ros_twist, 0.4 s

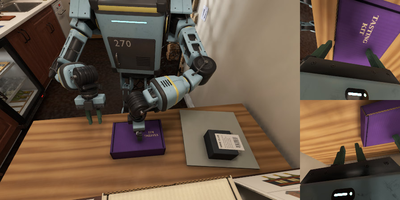R 503 -108 981, 40 7 -91, -19 98 -1, 30. L 482 84 918, -11 -2 -99, 97 19 -12, 104. Base. Camera 819 153 1495, -67 -4 -74, -8 100 2

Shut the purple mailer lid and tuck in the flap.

right_twist: {linear: {x: 0.000, y: 0.000, z: 0.000}, angular: {x: 0.00, y: 0.00, z: 0.00}}
right_gripper: {position: 0.030}
left_twist: {linear: {x: 0.000, y: 0.055, z: 0.088}, angular: {x: 0.02, y: -0.14, z: -0.01}}
left_gripper: {position: 0.104}
cmd_vel: {linear: {x: 0.000, y: 0.000}, angular: {z: 0.000}}
